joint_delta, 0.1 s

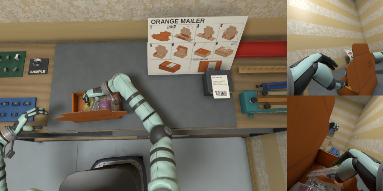R joints 51 17 -32 64 125 -84 -27, 479 41 863, -37 46 -81, 18 89 42, 4, tips 13 24 104, 18 38 104, 4 43 105. L joints 0 29 12 125 109 -67 8, 399 194 975, 14 -80 -58, -79 26 -55, 42, tips 13 -12 104, 18 -66 105, 3 -67 105. Torso joints 247. Base. Camera 222 -198 1808, 28 -2 -96, -9 -100 0

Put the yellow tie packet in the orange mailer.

R483500509492503501475499t500501501i500500500 L500500500500500500500501t500500500i500500500m500500500 B500500500
